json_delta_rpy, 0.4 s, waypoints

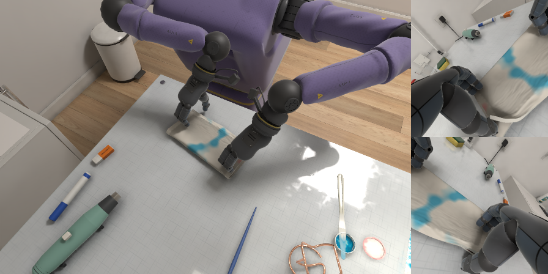R 540 107 779, 0 0 -100, 94 -35 0, 61, tips 17 2 105, 26 79 106, 7 79 106. L 609 284 783, 0 0 -100, -93 36 0, 62, tips 16 -1 106, 26 -79 106, 7 -79 106. Camera 904 383 1366, -45 -30 -84, -50 87 -5

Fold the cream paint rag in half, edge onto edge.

{"right": {"position": {"x": 0.4, "y": -0.5, "z": 1.6}, "rotation": {"roll": 0.7, "pitch": -0.5, "yaw": 0.0}, "grip": 0.73, "thumb": {"thumb_x": 0.1, "thumb_y": -0.3, "thumb_z": 0.0}, "index": {"index_x": 0.0, "index_y": -0.1, "index_z": 0.1}, "middle": {"middle_x": 0.0, "middle_y": 0.3, "middle_z": -0.1}}, "left": {"position": {"x": 0.4, "y": -0.2, "z": 0.9}, "rotation": {"roll": 0.2, "pitch": -0.1, "yaw": 0.5}, "grip": 0.61, "thumb": {"thumb_x": 0.2, "thumb_y": -7.9, "thumb_z": -0.1}, "index": {"index_x": 0.0, "index_y": 6.7, "index_z": 0.0}, "middle": {"middle_x": 0.0, "middle_y": 4.2, "middle_z": 0.0}}}
